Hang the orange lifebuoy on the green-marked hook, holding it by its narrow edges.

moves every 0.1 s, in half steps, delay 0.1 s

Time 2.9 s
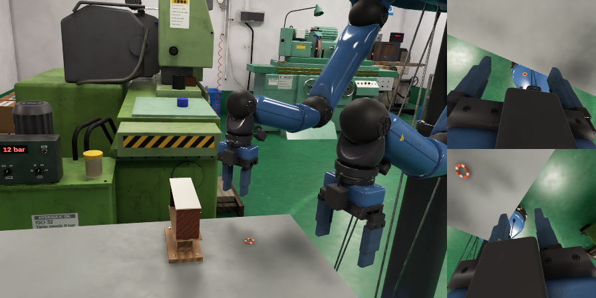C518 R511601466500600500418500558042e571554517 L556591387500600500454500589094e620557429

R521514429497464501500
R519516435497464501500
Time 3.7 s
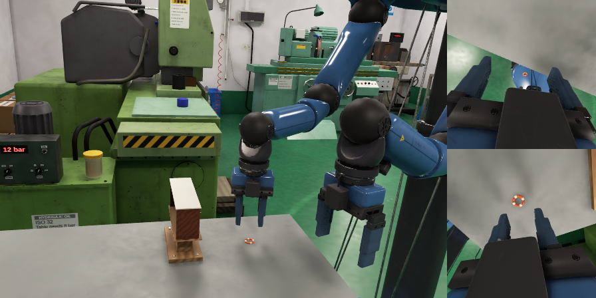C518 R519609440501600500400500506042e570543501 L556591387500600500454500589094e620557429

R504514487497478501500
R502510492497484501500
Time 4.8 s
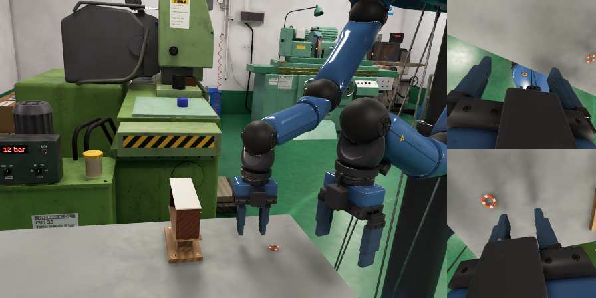C518 R521613436500600500401500487042e569539498 L556591387500600500454500589094e620557429

R546492481500480500500
R551496478500478500500
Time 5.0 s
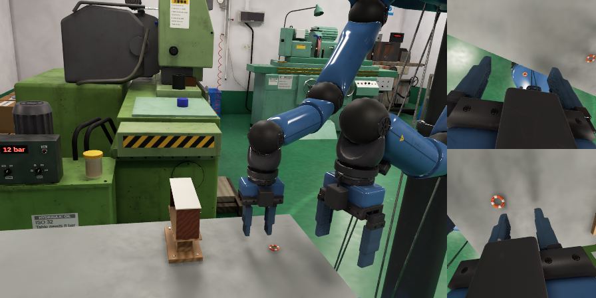C518 R524612435500600500402500482042e571541498 L556591387500600500454500589094e620557429

R543502482500478500500
R531504489500482500500
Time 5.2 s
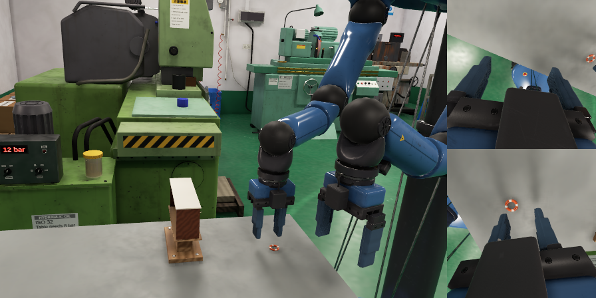C518 R529612432500600500403500474042e575543498 L556591387500600500454500589094e620557429

R519506493500486500500
R509506497500488500500
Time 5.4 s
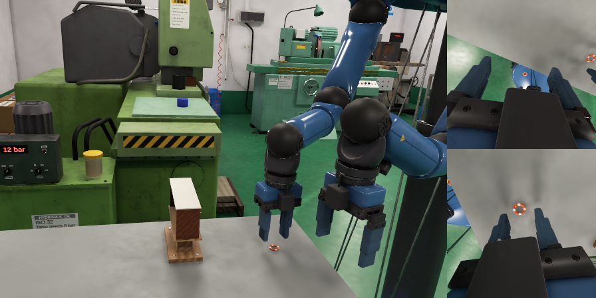C518 R534613431500600500406500466042e577544497 L556591387500600500454500589094e620557429

hold
hold
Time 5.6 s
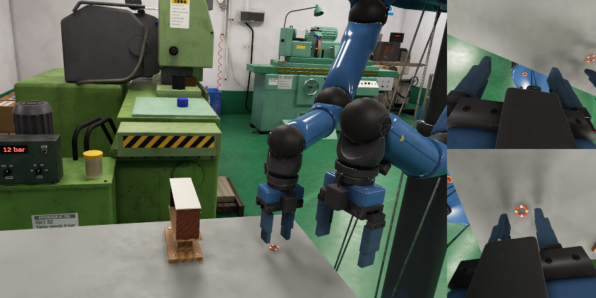C518 R534613431500600500407500462042e577544497 L556591387500600500454500589094e620557429

hold
R500508500500500500497
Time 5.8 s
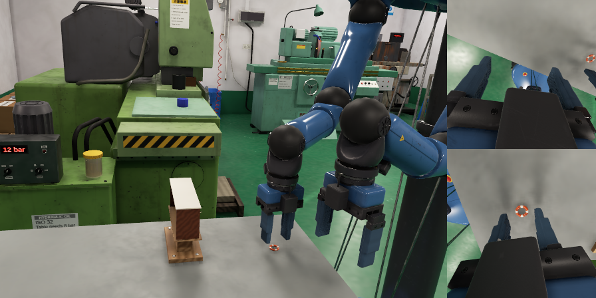C518 R534613431500600500408500462042e577544497 L556591387500600500454500589094e620557429

R500516500
R500520500
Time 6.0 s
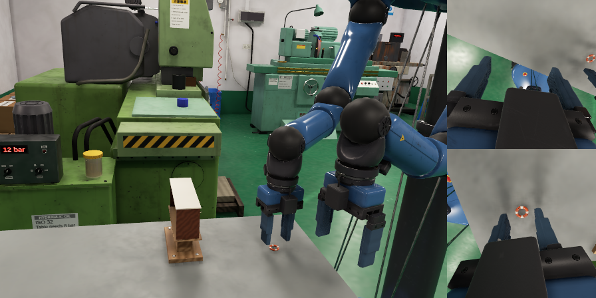C518 R534615431500600500408500462041e577544497 L556591387500600500454500589094e620557429

R500518500500500500497
R500516500
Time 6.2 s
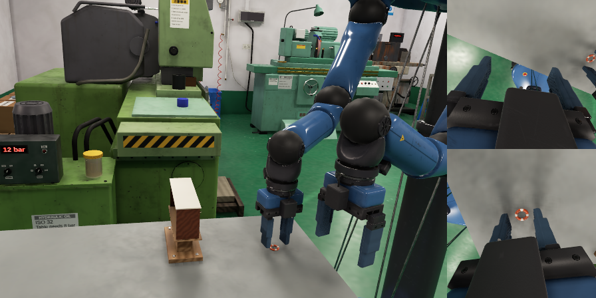C518 R534617430500600500408500462036e577543497 L556591387500600500454500589094e620557429

R499512502500500500497
R500508500
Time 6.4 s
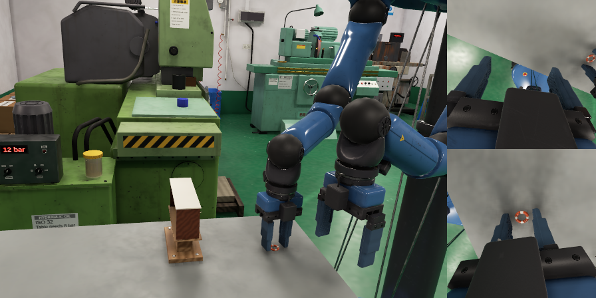C518 R534619430500600501408500462033e576543496 L556591387500600500454500589094e620557429

R500504500498500499497
hold
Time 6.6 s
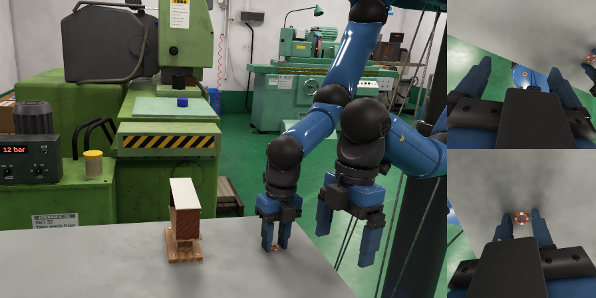C518 R534619430500600500408500462030e576542496 L556591387500600500454500589094e620557429

R500500500500500500497
hold
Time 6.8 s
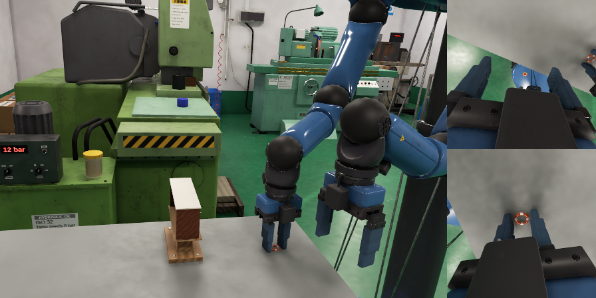C518 R534620431500600500408500462027e576543496 L556591387500600500454500589094e620557429

R500498500500500500497
hold
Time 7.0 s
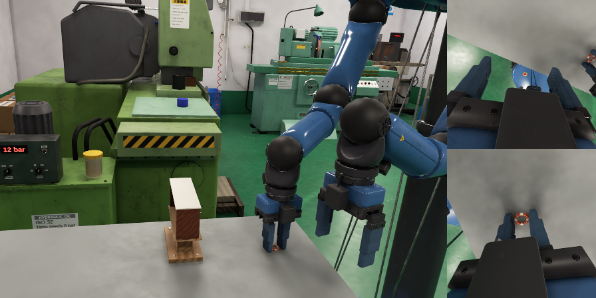C518 R534620430500600500408500462024e576542496 L556591387500600500454500589094e620557429

R501500503500500500497
hold
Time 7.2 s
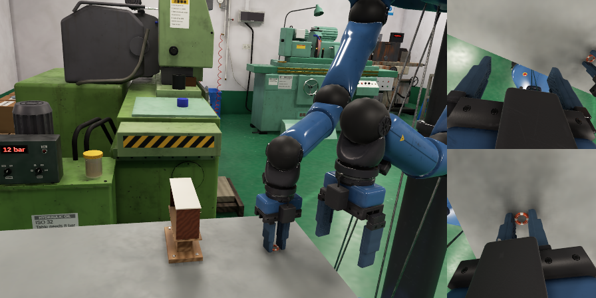C518 R534619430500600500408500462023e576542496 L556591387500600500454500589094e620557429

R500500500
hold
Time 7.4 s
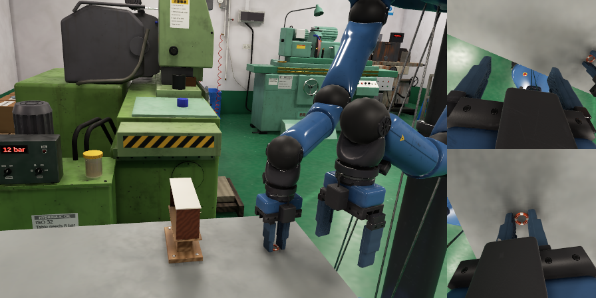C518 R534619431500600500408500462023e576543496 L556591387500600500454500589094e620557429

hold
R497492501504494508500
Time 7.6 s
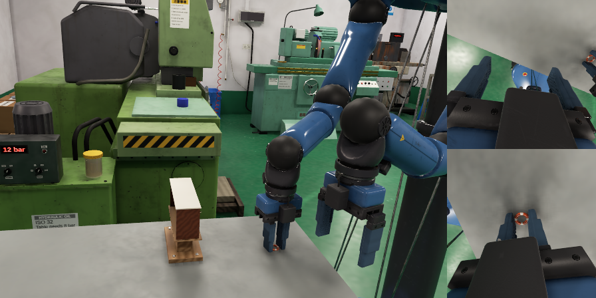C518 R534619431500600500408500462023e576542496 L556591387500600500454500589094e620557429

R495482503508488515500
R492474506512484523500
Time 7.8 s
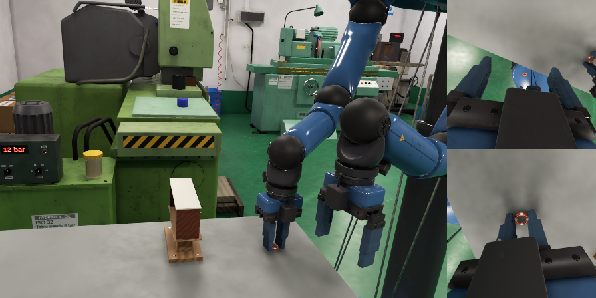C518 R534618431496600502409498459023e577543496 L556591387500600500454500589094e620557429

R487470508512480527500
R484470510514478528500
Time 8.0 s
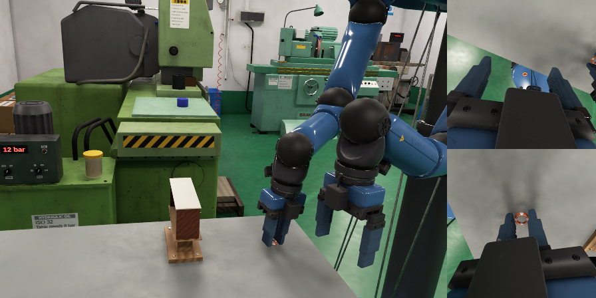C518 R532615431487599506412491453023e579544496 L556591387500600500454500589094e620557429

R482472511514478528500
R477474512514476528500
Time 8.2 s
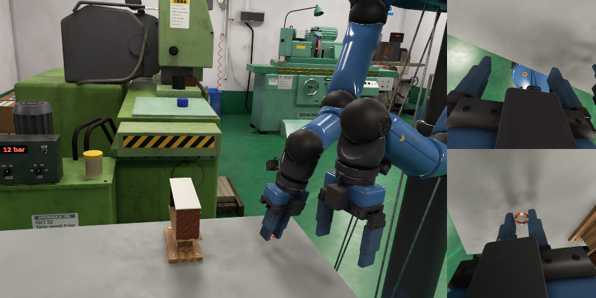C518 R531612432476597510418485445023e582546497 L556591387500600500454500589094e620557429

R475476513512476527500
R474478515512476527500
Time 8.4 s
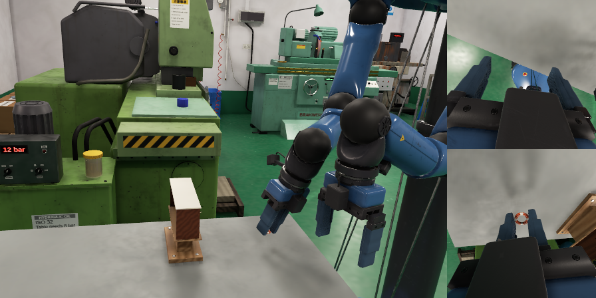C518 R528609434465593512425480437023e584548498 L556591387500600500454500589094e620557429

R472476514512476527500
R470478514512476527500
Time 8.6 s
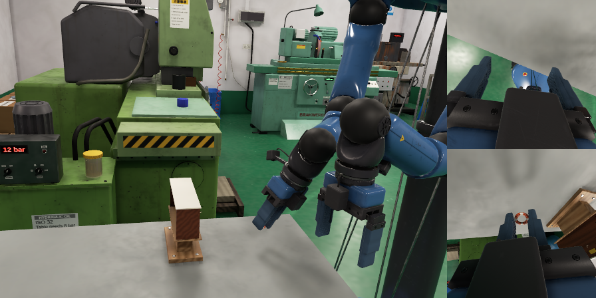C518 R525607435455589512434476429023e586550499 L556591387500600500454500589094e620557429

R470480516512476527500
R470480516512476529500
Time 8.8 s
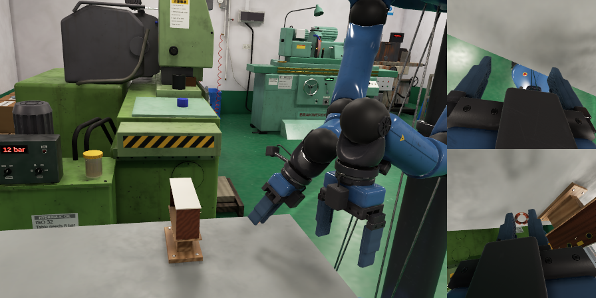C518 R523605436448584512441474424023e588553502 L556591387500600500454500589094e620557429

R468482515512476529500
R468482515510476528500
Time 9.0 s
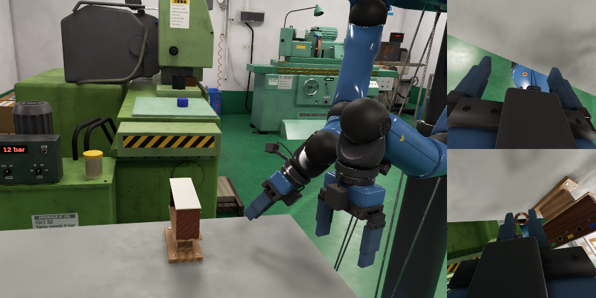C518 R519603438438578510451472417023e590555504 L556591387500600500454500589094e620557429

R468482515510476528500
R466484514512476529500
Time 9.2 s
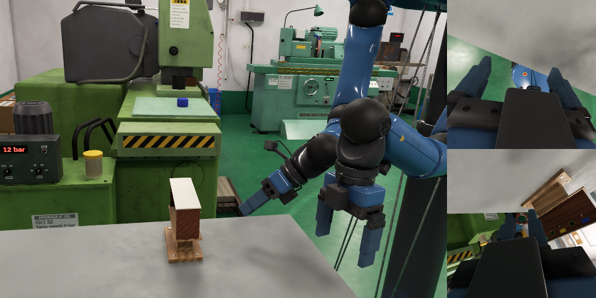C518 R516601440429571507462471412023e591558508 L556591387500600500454500589094e620557429

R466486514512476529500
R466486514509478530500
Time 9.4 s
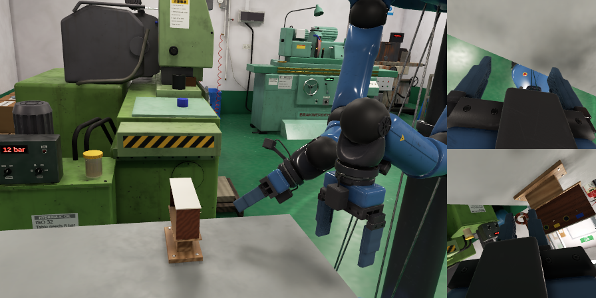C518 R511599442420560502476472407023e593560511 L556591387500600500454500589094e620557429

R467486512509478530500
R467488511511480531500
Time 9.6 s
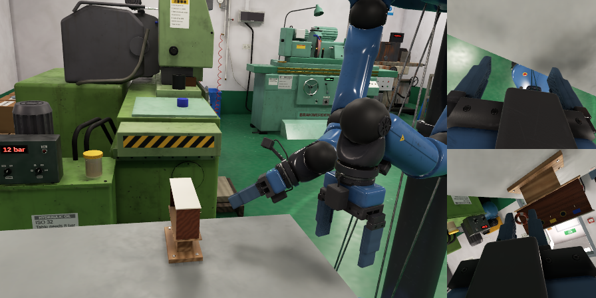C518 R507597443414551497488473404023e594562515 L556591387500600500454500589094e620557429

R467488511511480533500
R467490511511482533500
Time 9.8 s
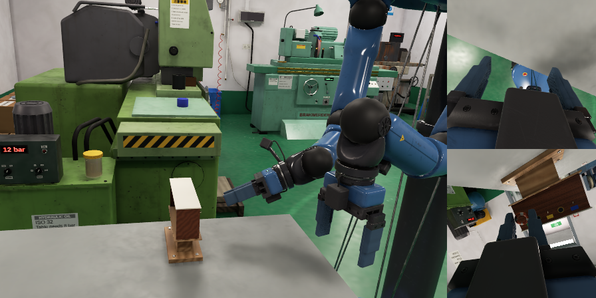C518 R503596444409540492498477403023e594564518 L556591387500600500454500589094e620557429

R470490509511482533500
R470490507512484533500
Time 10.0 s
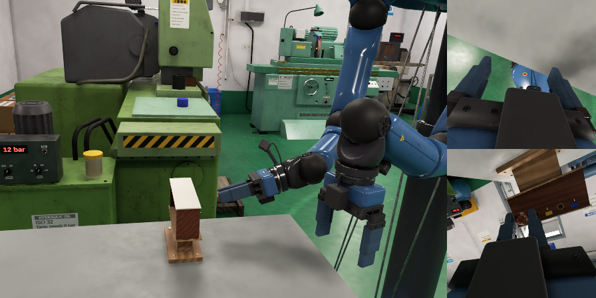C518 R500595445405529487507481402023e595565521 L556591387500600500454500589094e620557429

R473492506512486533500
R478492503512490529500
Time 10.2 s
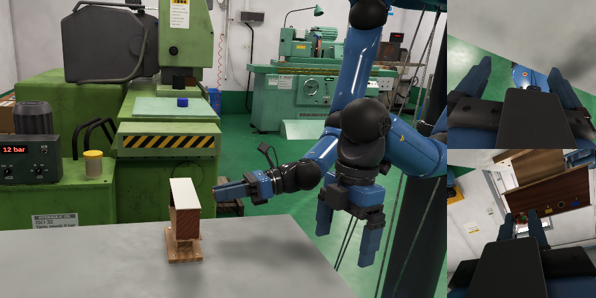C518 R496594446403518483515487402023e594565522 L556591387500600500454500589094e620557429

R483496501511492525500
R487496500510496522500
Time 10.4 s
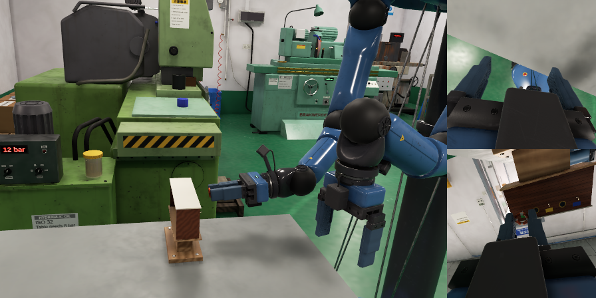C518 R494593446402509480519494402023e593565523 L556591387500600500454500589094e620557429

R492498499507498517500
R496498499
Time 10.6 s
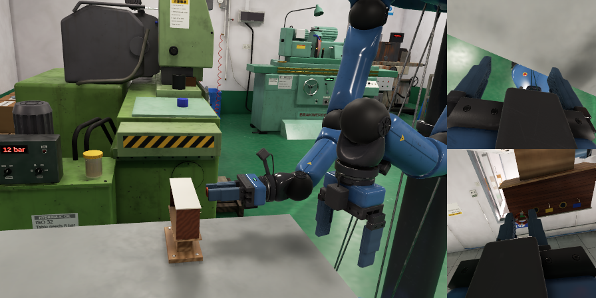C518 R493593446402503479521498402023e592564522 L556591387500600500454500589094e620557429

hold
R500498500500500500500
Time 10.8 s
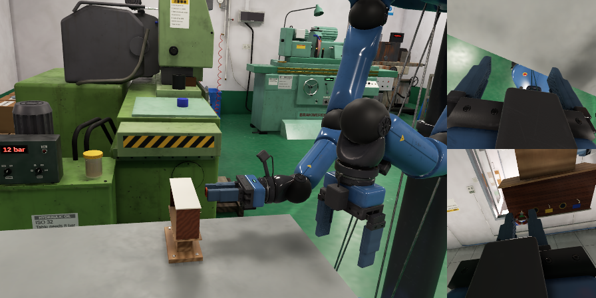C518 R493593446402500478522500402023e591564521 L556591387500600500454500589094e620557429

hold
R498498499
R486498498
R474498496
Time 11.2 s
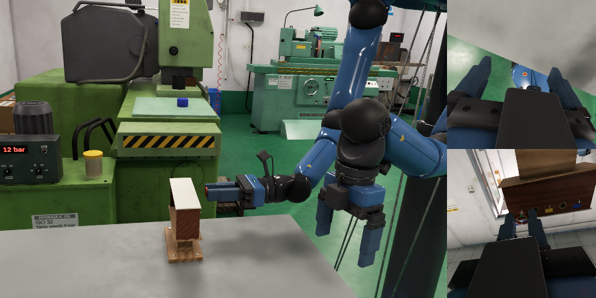C518 R492593446402500478522500402023e591564521 L556591387500600500454500589094e620557429

R470498495
R474498496
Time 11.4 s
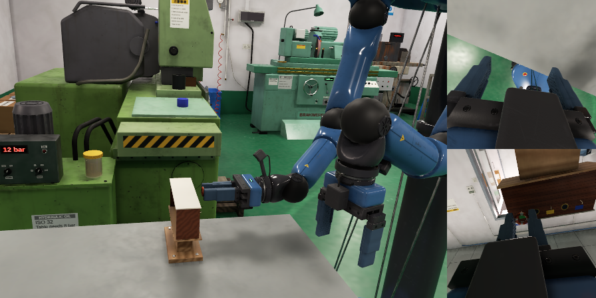C518 R490593446402500478522500402023e589563519 L556591387500600500454500589094e620557429

R480498496
R485498495
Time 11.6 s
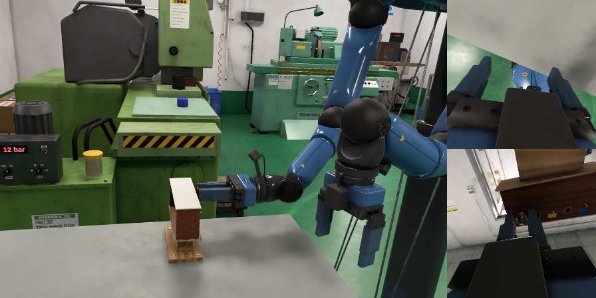C518 R487593445402500478522500402023e587561517 L556591387500600500454500589094e620557429

R492504499
R496506501
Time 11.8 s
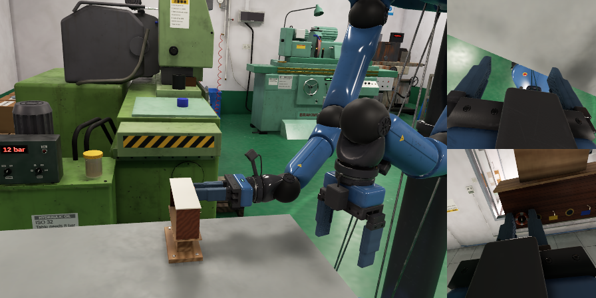C518 R485592444402500478522500402023e586560516 L556591387500600500454500589094e620557429

R500508500
R500508500
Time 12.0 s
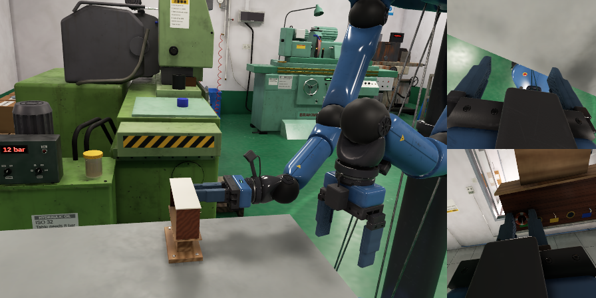C518 R484593444402500478522500402023e585560515 L556591387500600500454500589094e620557429

hold
hold
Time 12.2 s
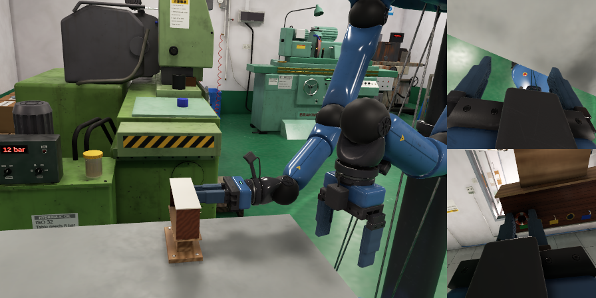C518 R484594444402500478522500402023e585559515 L556591387500600500454500589094e620557429

hold
R500500500500502500521
hold
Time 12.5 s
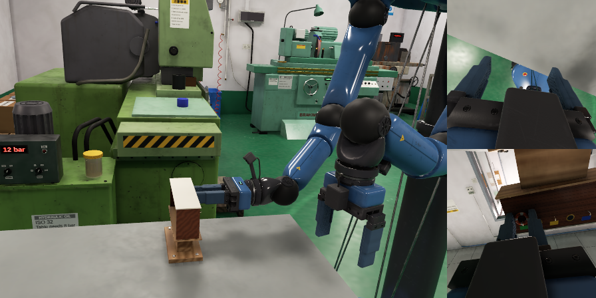C518 R484595444402500478522500402023e584559515 L556591387500600500454500589094e620557429

R500498500500500500500
hold
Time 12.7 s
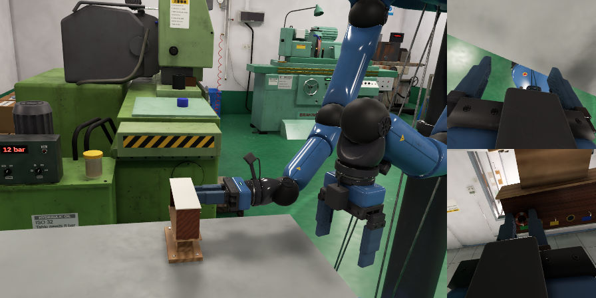C518 R484595444402500479521500402023e584559514 L556591387500600500454500589094e620557429

R502500501
hold
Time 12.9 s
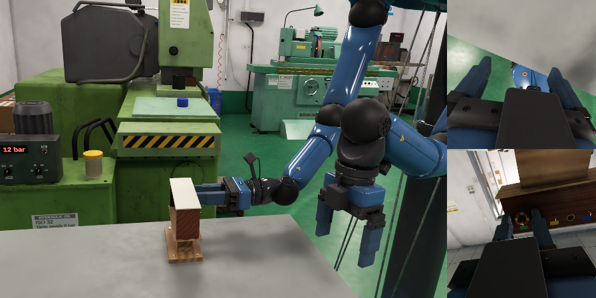C518 R484594444402500479521500402040e584559514 L556591387500600500454500589094e620557429

R508500502
R520500504
